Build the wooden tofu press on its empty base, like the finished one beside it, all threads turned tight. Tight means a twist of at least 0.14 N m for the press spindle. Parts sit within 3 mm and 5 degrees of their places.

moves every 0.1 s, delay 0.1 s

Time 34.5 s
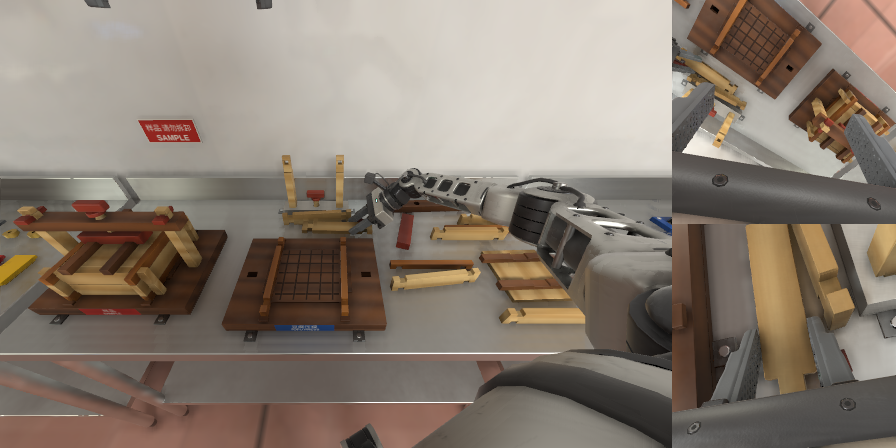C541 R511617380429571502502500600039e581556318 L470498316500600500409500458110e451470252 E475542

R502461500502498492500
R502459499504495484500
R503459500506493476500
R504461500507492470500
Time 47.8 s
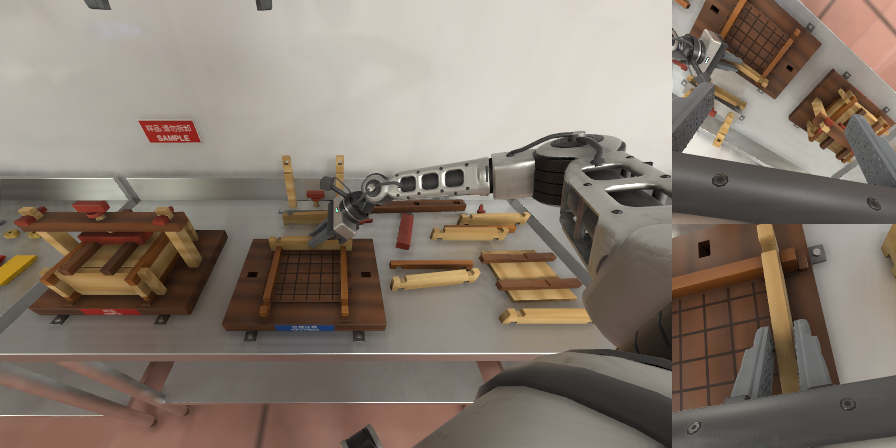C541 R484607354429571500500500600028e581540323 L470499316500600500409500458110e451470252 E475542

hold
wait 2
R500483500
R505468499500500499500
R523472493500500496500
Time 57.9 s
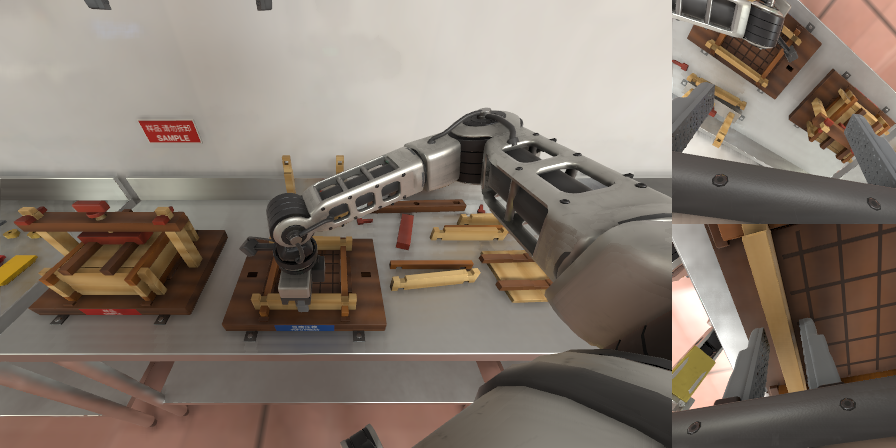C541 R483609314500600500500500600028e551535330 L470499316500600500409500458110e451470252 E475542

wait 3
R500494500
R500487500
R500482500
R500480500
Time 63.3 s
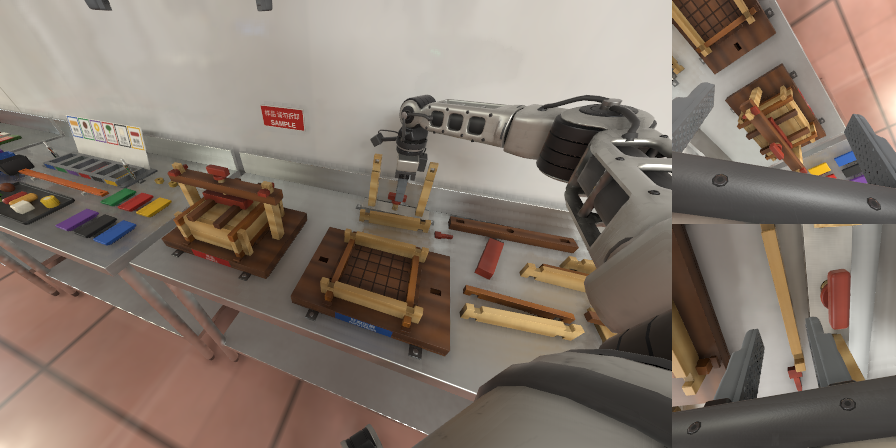C541 R544594385500600500526500597036e580530323 L470499316500600500409500458110e451470252 E475542

hold
hold
R499516500500500500494
R499533500
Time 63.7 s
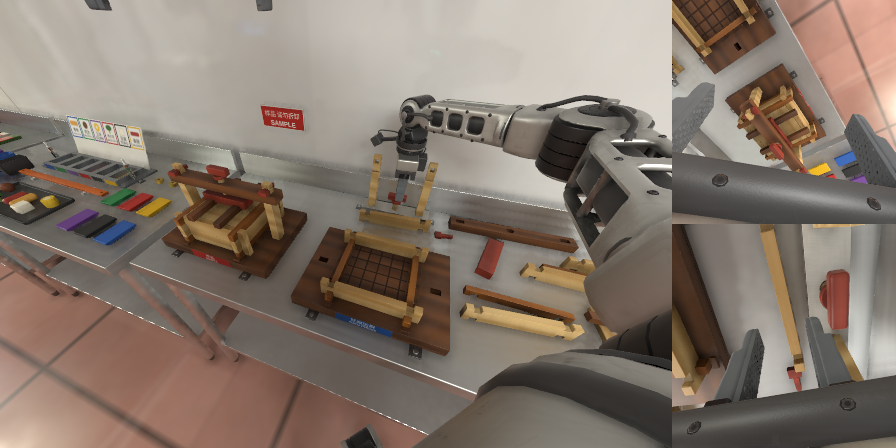C541 R544596386499600500526500597035e580531324 L470499316500600500409500458110e451470252 E475542

R500544500
R500543500
R499534500
R500523500
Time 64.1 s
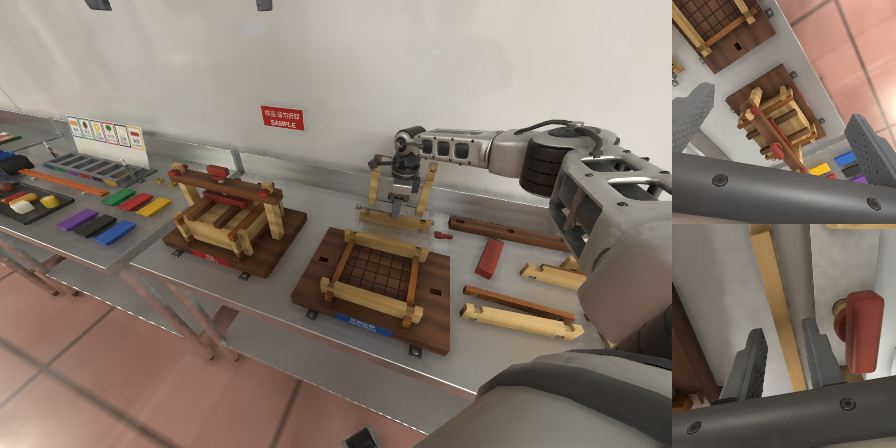C541 R544613385500600499526501597030e577539324 L470499316500600500409500458110e451470252 E475542

R500511500
R500503500
R500500500
R500500500500500500470
hold
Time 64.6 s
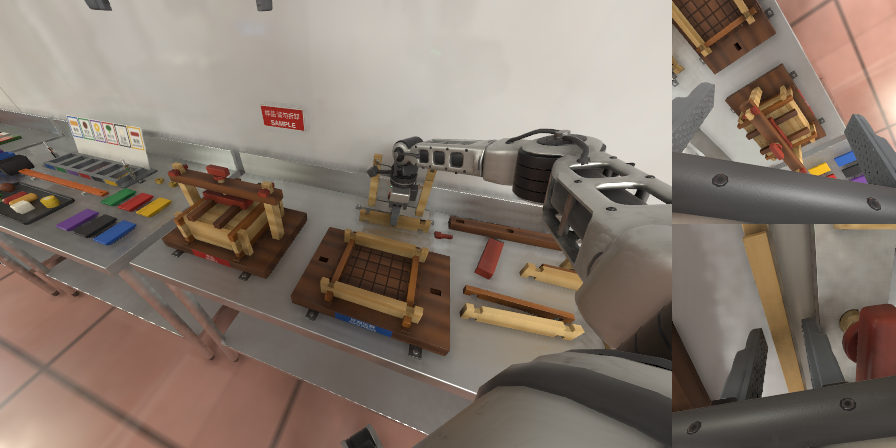C541 R544616385500600500526500597030e576540325 L470499316500600500409500458110e451470252 E475542

hold
hold
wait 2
R500487500e503489499
R498473498e507483498
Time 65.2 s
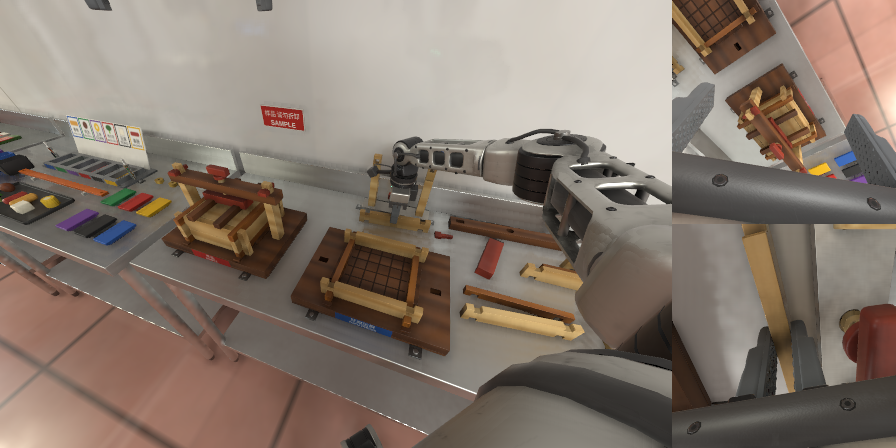C541 R544616385500600499526501597013e577539325 L470499316500600500409500458110e451470252 E475542

R492462492500498500500
R486460484500493500500
R479465476500482500500
R474474469500471500500
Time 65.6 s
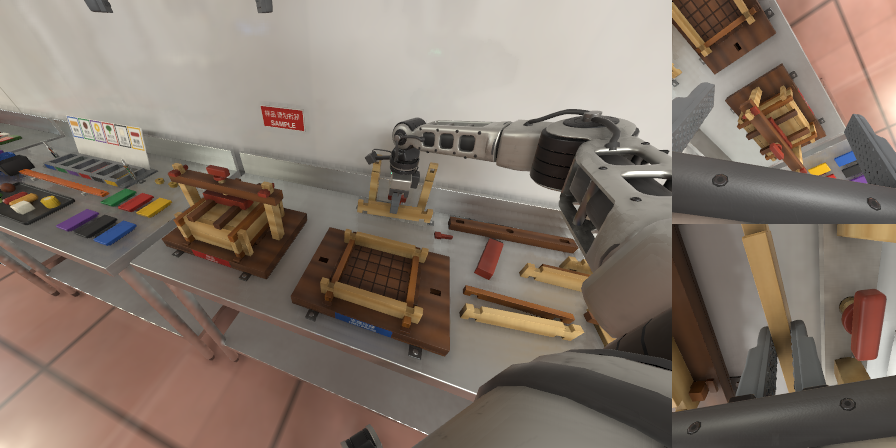C541 R539600381499600500518500598013e582531323 L470499316500600500409500458110e451470252 E475542

R470482465499466500500
R467487463499465500500
R467490462500465500500
R467491462500465500500
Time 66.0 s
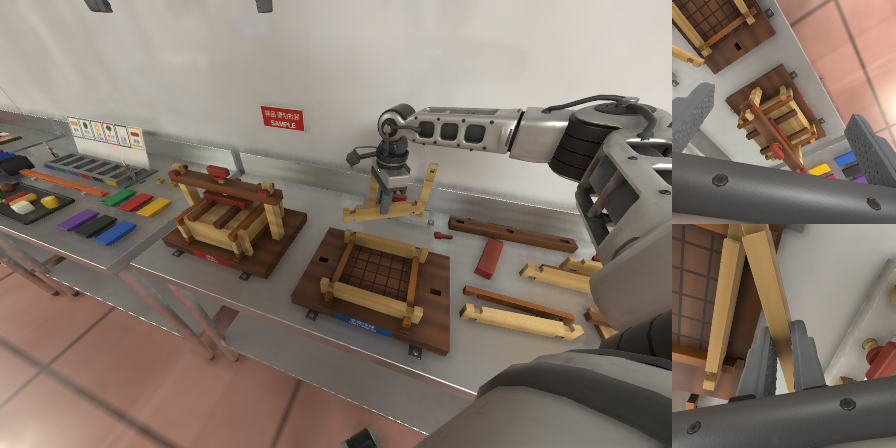C541 R526593366500600500469500595013e583529322 L470499316500600500409500458110e451470252 E475542

R467492463499465500500
R467494463499465500500e486493506
R468500463499465500500
R470506465499466500500
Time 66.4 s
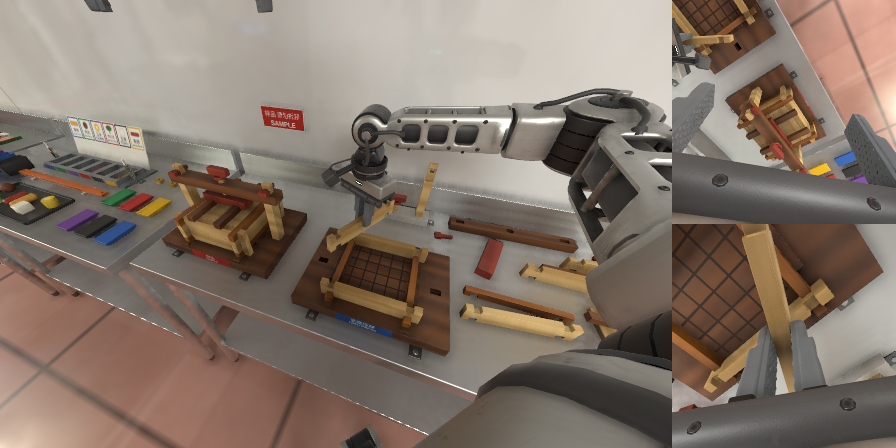C541 R512590350500600500425500566013e578527324 L470499316500600500409500458110e451470252 E475542

R479516476499473501500
R489521488500481501500
R497516496500490500500
hold
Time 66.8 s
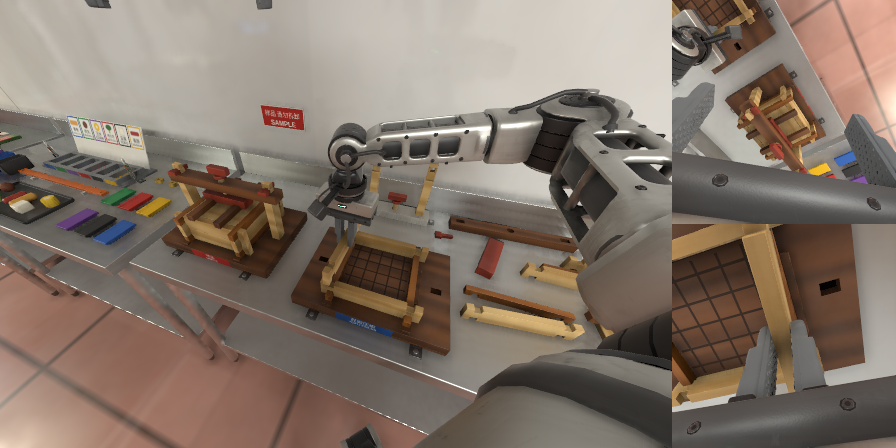C541 R504596341500600499406500535013e574529326 L470499316500600500409500458110e451470252 E475542

hold
hold
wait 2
R500500500
R499502500
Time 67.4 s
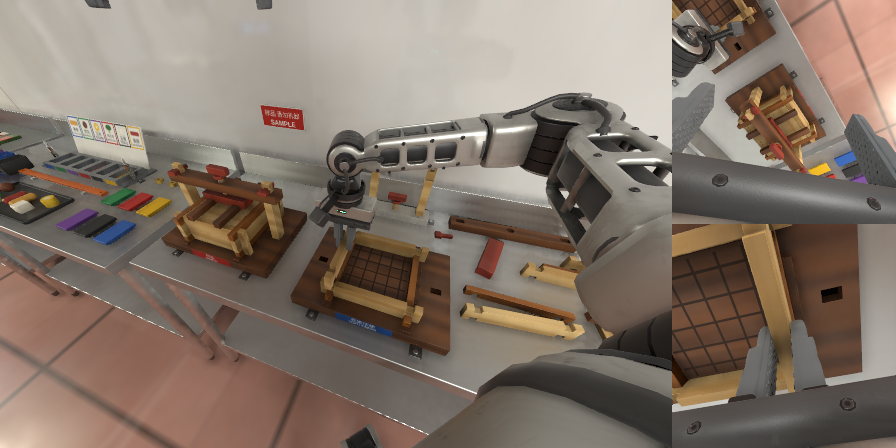C541 R504597341500600499406500534013e574529326 L470499316500600500409500458110e451470252 E475542

R499504500
R500505500
R500505500
R500506500
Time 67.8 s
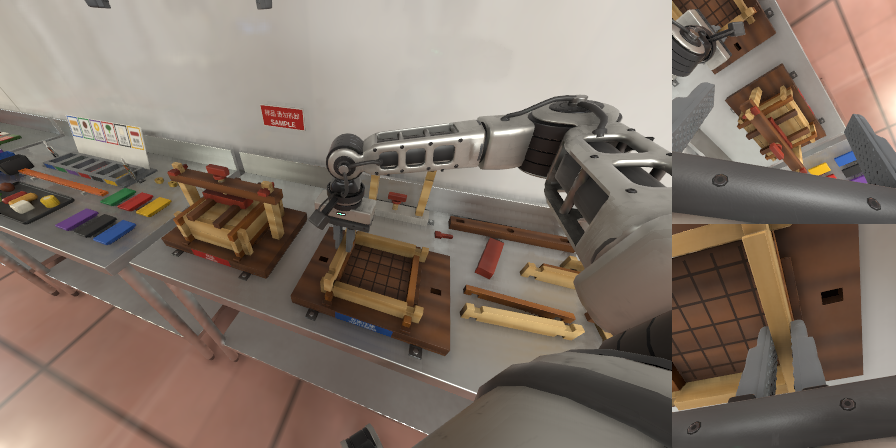C541 R504598341500600499406500534013e573530326 L470499316500600500409500458110e451470252 E475542

R500506500
R500506500
R500505500
R500505500
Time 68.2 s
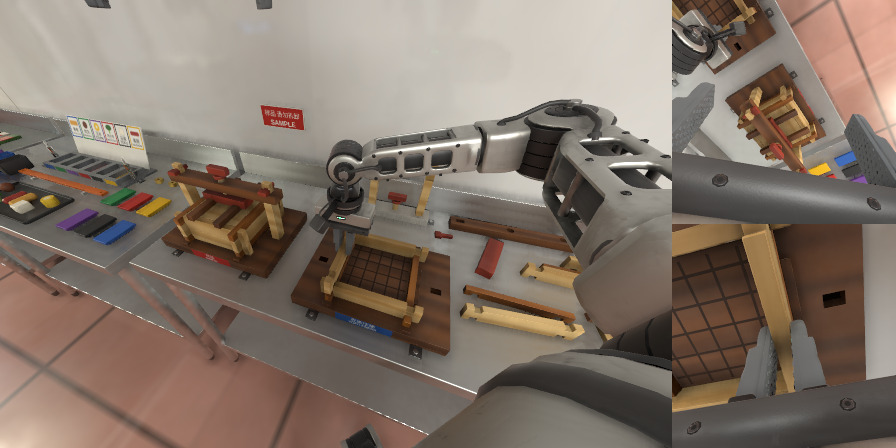C541 R504601341500600499406500534013e573531326 L470499316500600500409500458110e451470252 E475542

R500506500
R500506500
hold
R500501500
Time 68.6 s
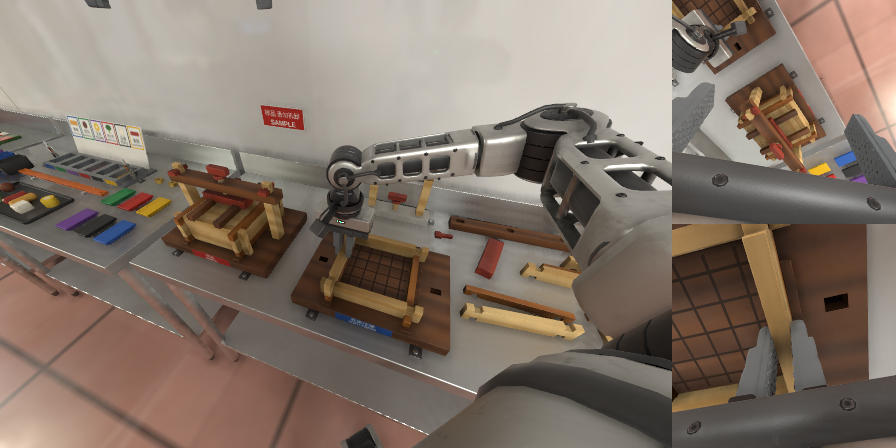C541 R504603341500600500406500534013e573532326 L470499316500600500409500458110e451470252 E475542

hold
hold
R500501500500500500515
hold
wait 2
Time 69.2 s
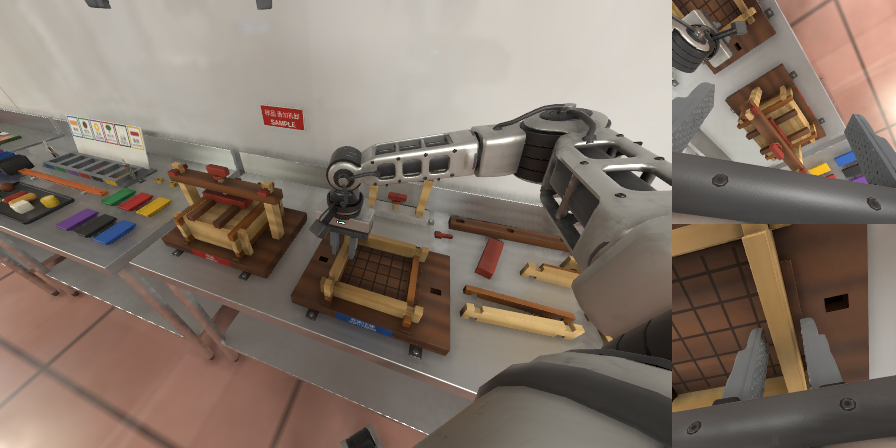C541 R504604341500600500406500534028e573532326 L470499316500600500409500458110e451470252 E475542

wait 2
R504485500500502500500
R511472499500505500500
R527477497500510500500
R543491496500514500500
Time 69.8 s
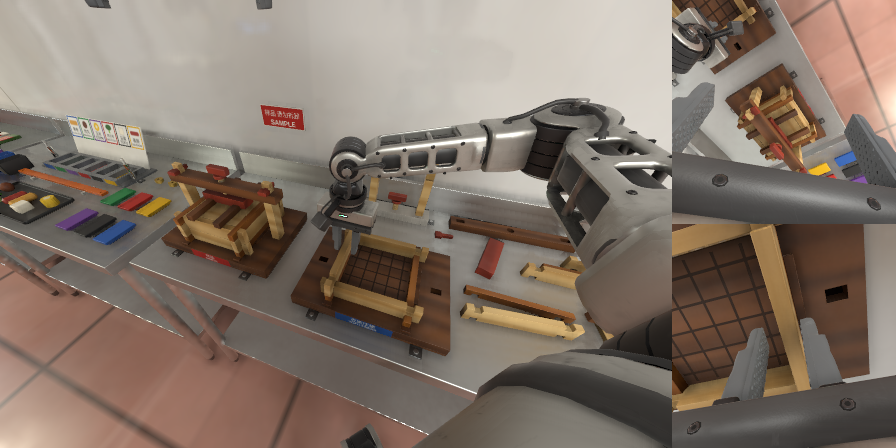C541 R507596341500600500408500539028e579530324 L470499316500600500409500458110e451470252 E475542

R552500496500516500500
R553503495500516500500
R553504494499516500500
R553504495500516500500
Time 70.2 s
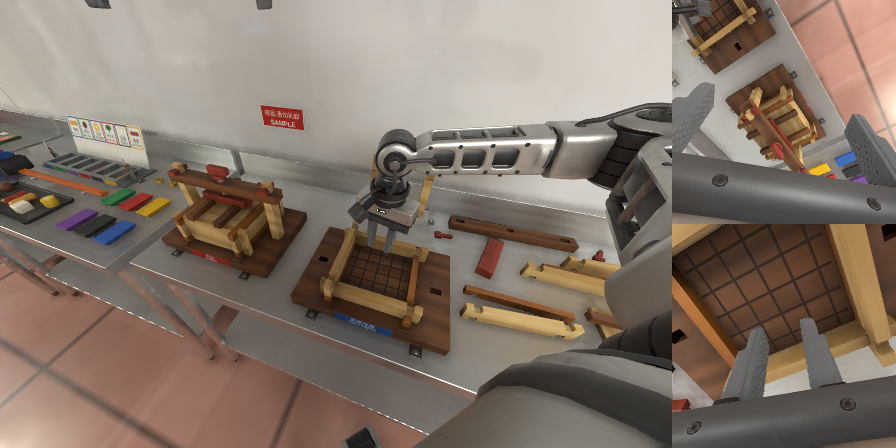C541 R529596338500600500420500560028e599531311 L470499316500600500409500458110e451470252 E475542

R553504495500516500500
R552504495500516499508
R552504495500516499500
R553504496500516500500
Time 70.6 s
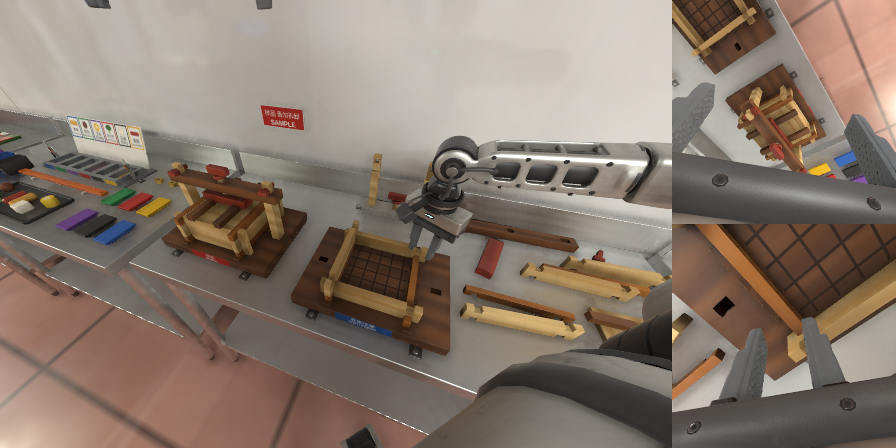C541 R552598336500600500436500577036e613532294 L470499316500600500409500458110e451470252 E475542

R553504496500516500500
R553503495499516499500
R552503495499516499500e512504462
R552504495500516500500e510507463
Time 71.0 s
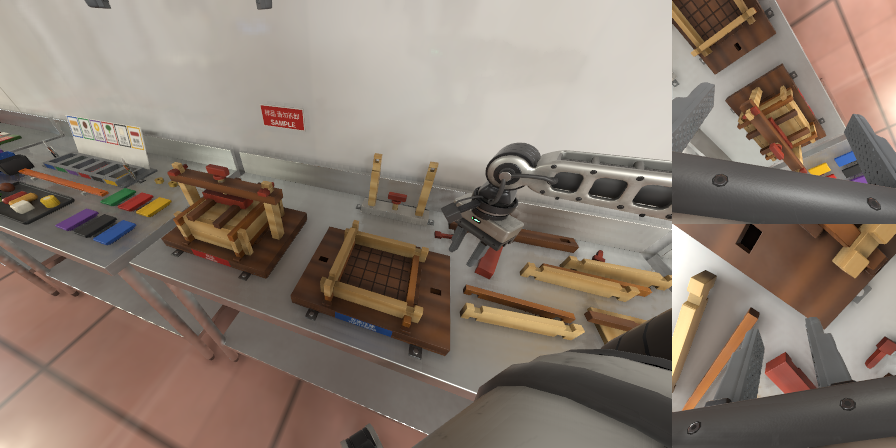C541 R575599334500600499457500590036e620533277 L470498316500600500409500458110e451470252 E475542

R553504495500516500500
R553504495500516499500
R552504495500516499500
R552503496500516500500
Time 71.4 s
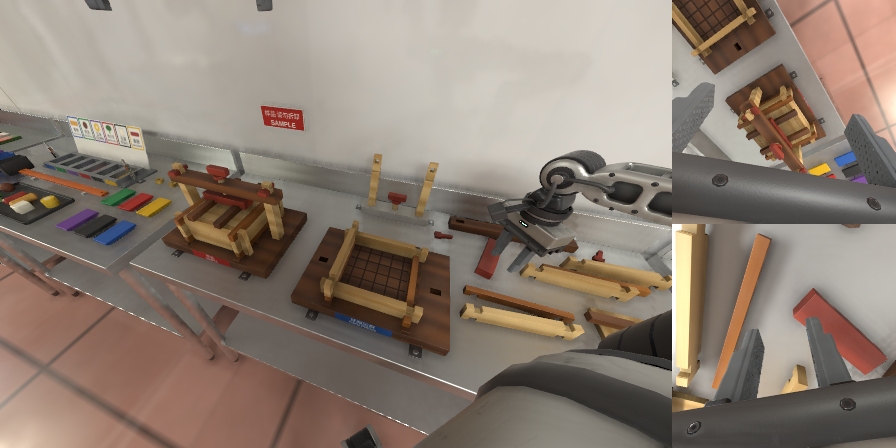C541 R598601332499600500480500598036e623534264 L470499316500600500409500458110e451470252 E475542

R553503496500516500500e501503485
R552503496500516499500e501503486
R552504495500516499500e500503491
R553504495500516500500
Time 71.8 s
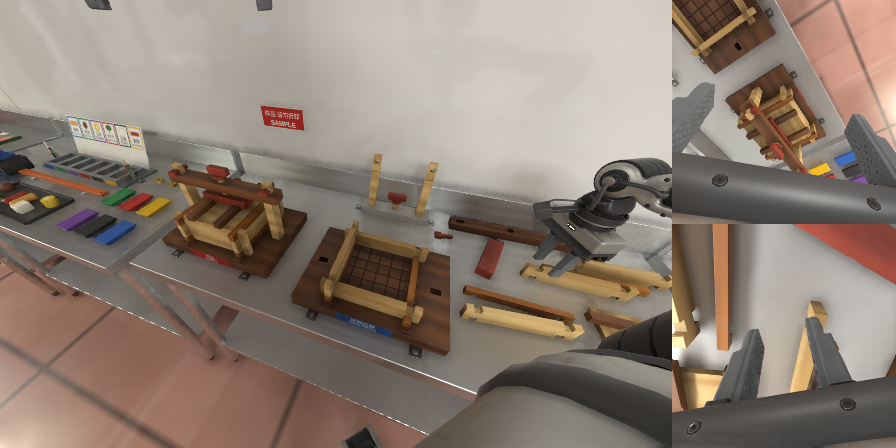C541 R620602330499600500504500600036e623535259 L470498316500600500409500458110e451470252 E475542

R553504495500516500500
R551504495500515499500
R545503496500514499500e500503508
R537502497500511499500
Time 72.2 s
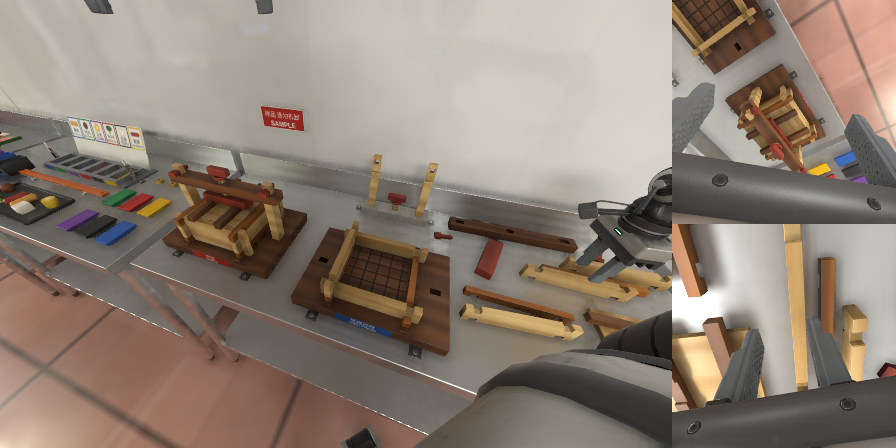C541 R642605327499600500527501596036e623535260 L470499316500600500409500458110e451470252 E475542

R522501499500507499500
hold
hold
hold
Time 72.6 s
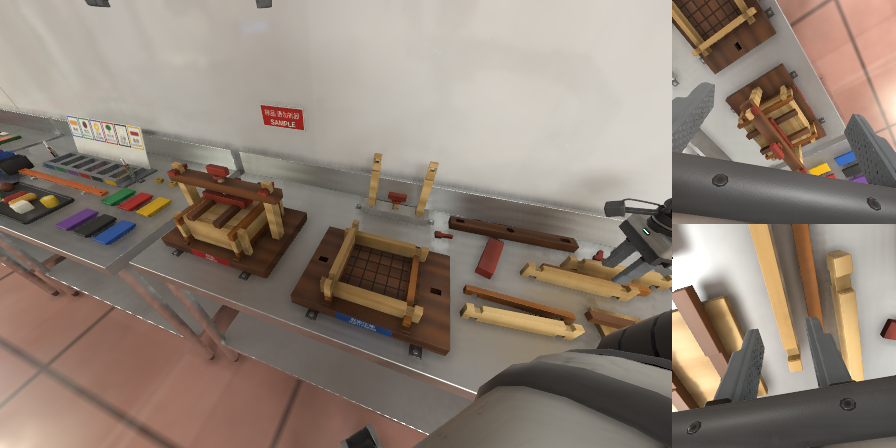C541 R650604327500600500535500594036e623535262 L470498316500600500409500458110e451470252 E475542

R487503504500500500486
R476507508
R476516509
R483525506
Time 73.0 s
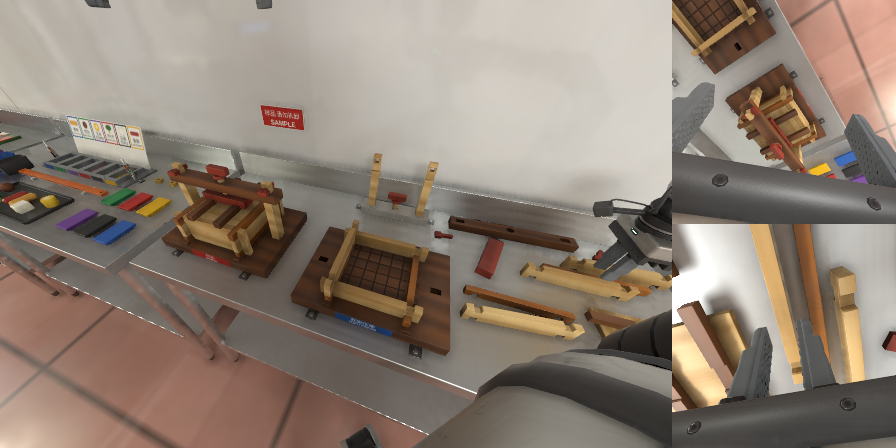C541 R644607329500600500535500594022e623535263 L470498316500600500409500458110e451470252 E475542

R491524503
R497517501501499500500e499504502
R500508500e500505501
R501503500
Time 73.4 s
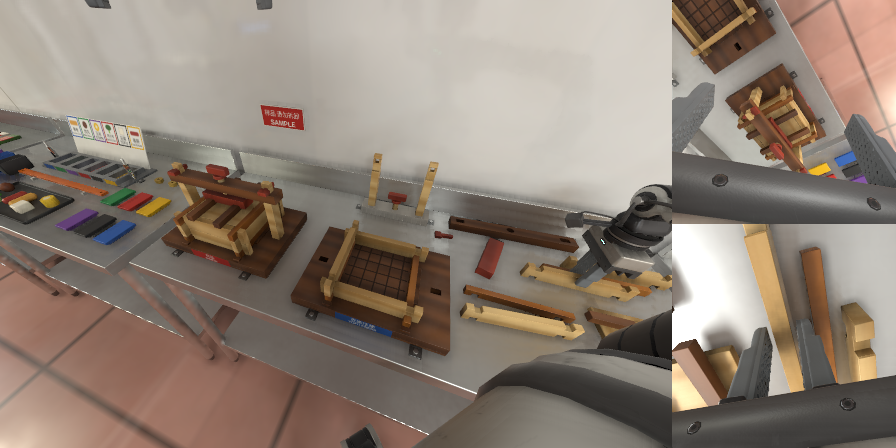C541 R640616330500600500534500594022e622537265 L470499316500600500409500458110e451470252 E475542

hold
R500500500500500500478
hold
hold
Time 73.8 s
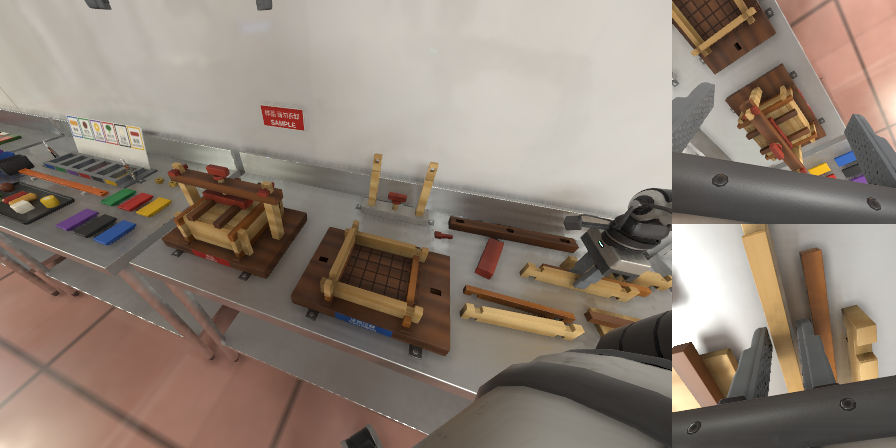C541 R641616330500600500534500594013e623536265 L470499316500600500409500458110e451470252 E475542

hold
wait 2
R496486500500506500500
R488474500500512500500
R473472499500517500500
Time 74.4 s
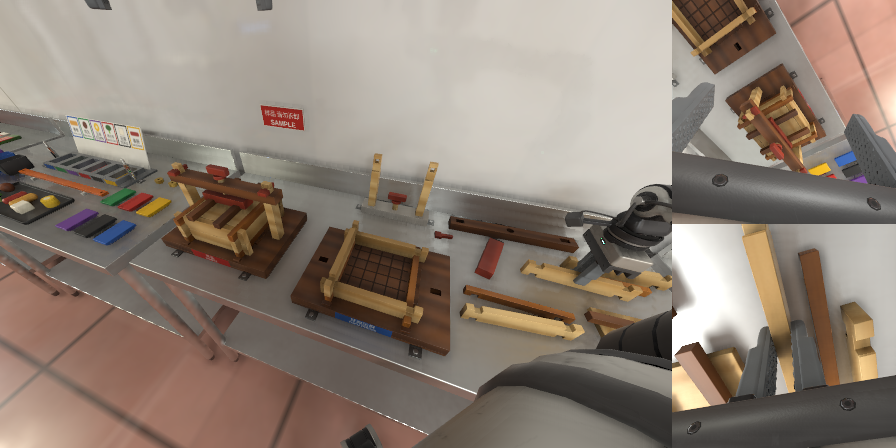C541 R638611330500600501542500591013e623535262 L470499316500600500409500458110e451470252 E475542

R459477498500521500500e501498487
R450483498500523501500e501500491
R447489498500523501500e500500497 Le500500500
R446492498499523500500e500500502
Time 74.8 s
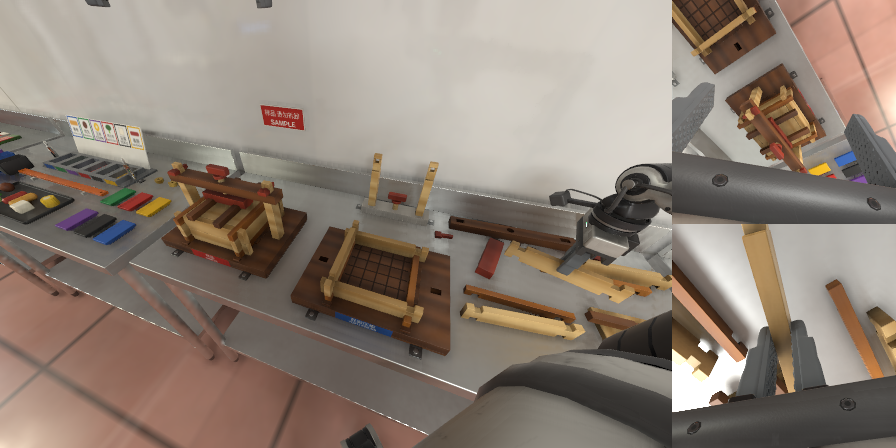C542 R619603329500600501569500573013e623534258 L470498316500600500409500458110e451470252 E475542

R446492499500524500500e500499505
R447493498500524501500e499500511
R447492498500524501500e499500514
R446492498500523501500e498500519
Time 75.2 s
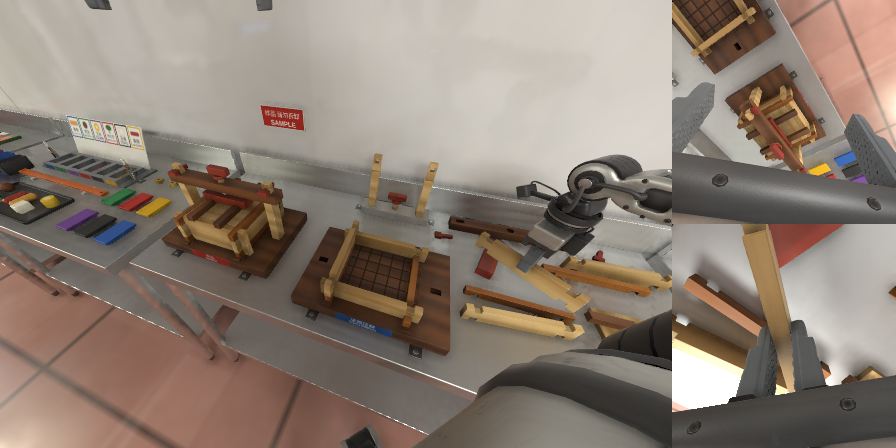C541 R596600329500600501589500545013e623534262 L470499316500600500409500458110e451470252 E475542

R446492498500523501500e497500523
R447493498500524500500
R447493498500524500500
R447492498500524501500
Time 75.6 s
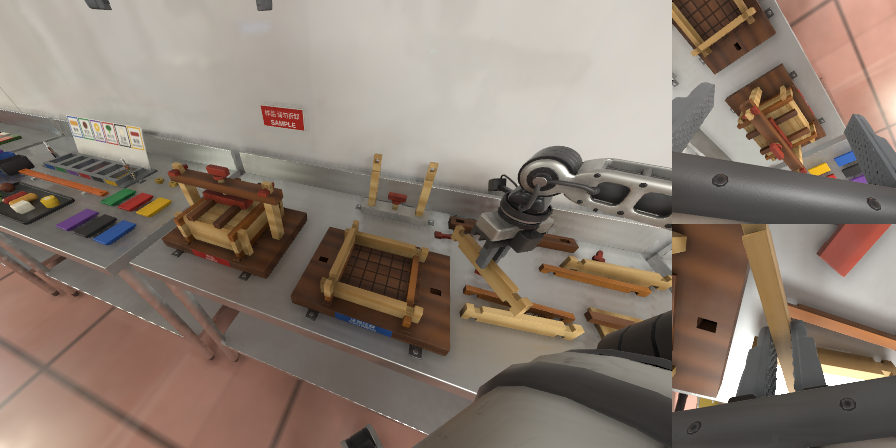C541 R572597328501600501599499512013e621534275 L470499316500600500409500458110e451470252 E475542

R447492498500524501500
R447493498500524500500
R449495498500523500500
R460504499500519501500
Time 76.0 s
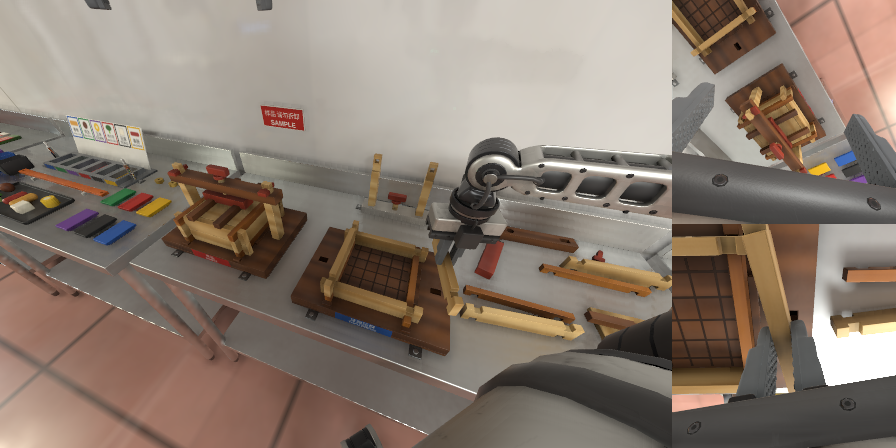C541 R550594327501600501598499478013e613532293 L470499316500600500409500458110e451470252 E475542

R474512499500514501500
R488510499
R496503500500503500500
hold
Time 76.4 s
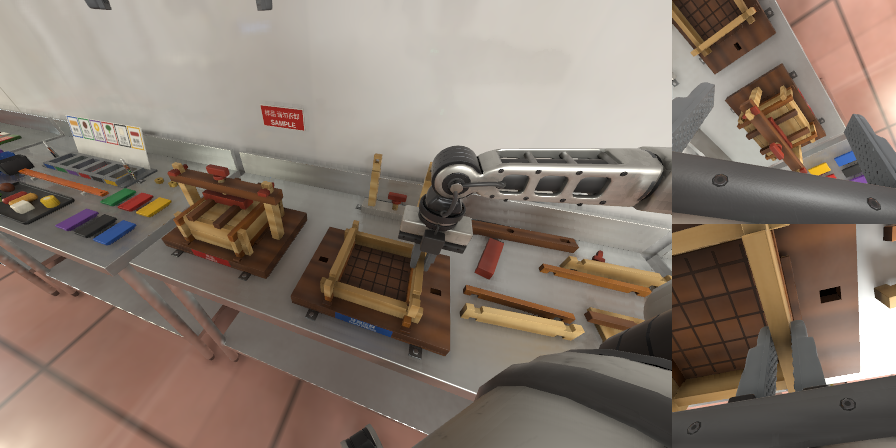C541 R543597327500600501594500466013e609532300 L470499316500600500409500458110e451470252 E475542

hold
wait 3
R501500501
hold
hold
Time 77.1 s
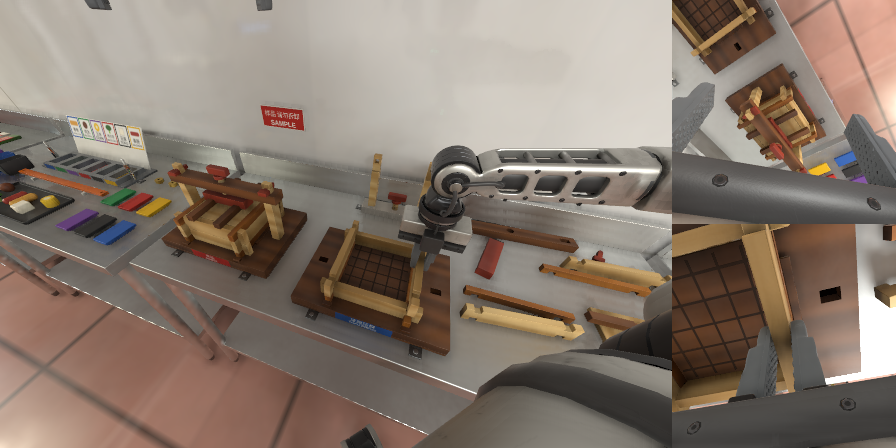C541 R543597327501600501594500465013e609532300 L470499316500600500409500458110e451470252 E475542

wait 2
R499502500
R499504500500499500500
R499505500
R500505500
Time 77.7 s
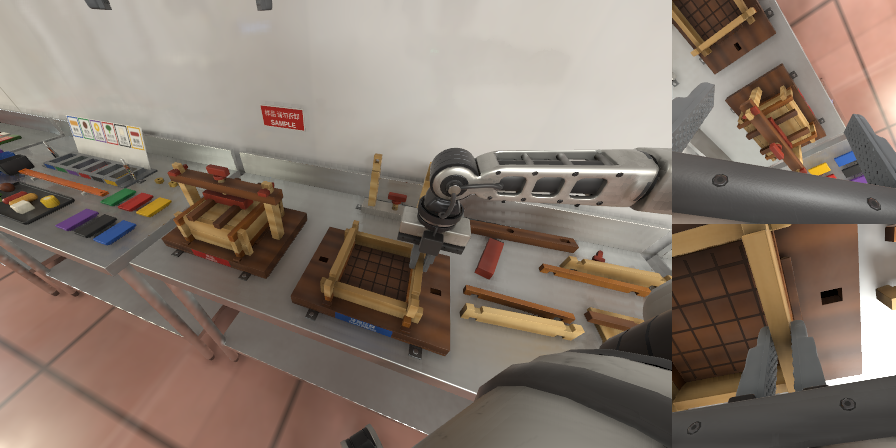C541 R543599327501600501594500466013e609532300 L470499316500600500409500458110e451470252 E475542

R500505500
R500505500
R500506500
R500506500
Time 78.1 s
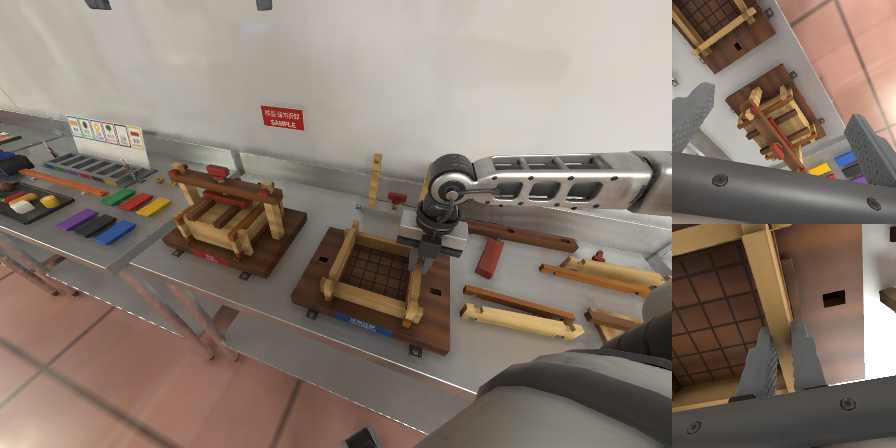C541 R543601327501600501594500466013e608532301 L470499316500600500409500458110e451470252 E475542

R500506500
R500505500
R500505500
R500503500
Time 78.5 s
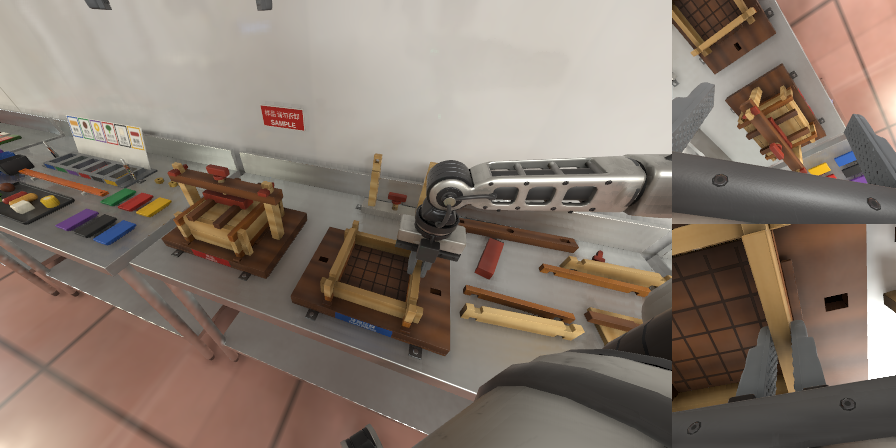C541 R543603327501600501594500466013e608533301 L470499316500600500409500458110e451470252 E475542

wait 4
R500501499
hold
hold
hold
R500501500500500500515
hold
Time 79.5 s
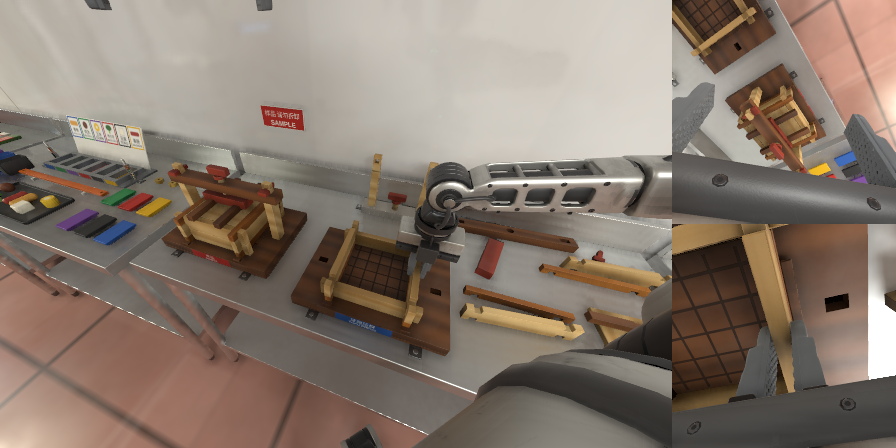C541 R543604327500600501594500466016e608533301 L470499316500600500409500458110e451470252 E475542

hold
hold
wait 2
R504485500500498500500
R511472501499494500500
